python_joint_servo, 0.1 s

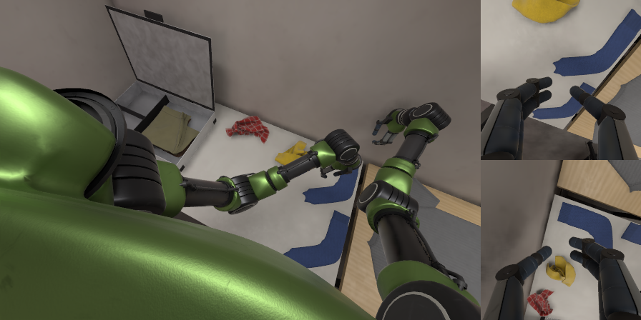R joints 13 42 59 23 -68 143, 756 -330 267, 0 0 -100, -93 -38 0, 26, tips 0 -22 145, 12 21 147, -12 21 146. L joints -42 24 90 16 -77 156, 492 -189 267, 0 0 -100, 38 -92 0, 27, tips 0 23 145, 12 -21 147, -12 -21 147. Torso joints 774. Base. Head 26 64. Camera 90 25 958, 39 19 -90, 44 -90 0
right.servo_j([0.219, 0.731, 1.038, 0.406, -1.190, 2.497])
right.gripper.move(0.026)
right.move_thumb(0.000, -0.022, 0.145)
right.move_index(0.012, 0.021, 0.147)
right.move_middle(-0.012, 0.021, 0.146)
left.servo_j([-0.733, 0.411, 1.577, 0.285, -1.345, 2.721])
left.gripper.move(0.027)
left.move_thumb(0.000, 0.023, 0.145)
left.move_index(0.012, -0.021, 0.147)
left.move_middle(-0.012, -0.021, 0.147)
torso.move(0.774)
base.move(0.000, 0.000, 0.000)
head.move(0.454, 1.124)

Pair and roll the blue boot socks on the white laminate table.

right.servo_j([0.219, 0.729, 1.031, 0.408, -1.182, 2.492])
right.move_thumb(0.000, -0.023, 0.145)
left.servo_j([-0.732, 0.407, 1.570, 0.287, -1.335, 2.717])
left.move_thumb(0.000, 0.022, 0.145)
left.move_middle(-0.012, -0.022, 0.146)
torso.move(0.749)
